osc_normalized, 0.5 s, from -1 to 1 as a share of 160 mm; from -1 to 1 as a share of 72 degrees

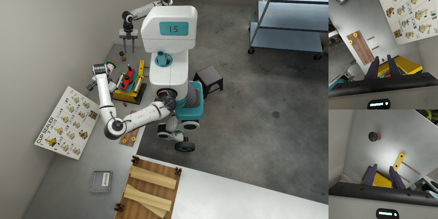R 381 -316 174, 18 23 -96, -96 -18 -22, 46. L 412 158 277, 20 0 -98, 86 -47 18, 31. Base. Camera -50 710 1209, 11 -45 -89, -99 -6 -9

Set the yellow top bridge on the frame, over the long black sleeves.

[-0.350, 0.234, -0.506, 0.151, 0.167, -0.103, 0.23, 0.215, 0.670, 0.097, -0.002, -0.124, -0.012, 0.51, 0.000, 0.000, 0.000]
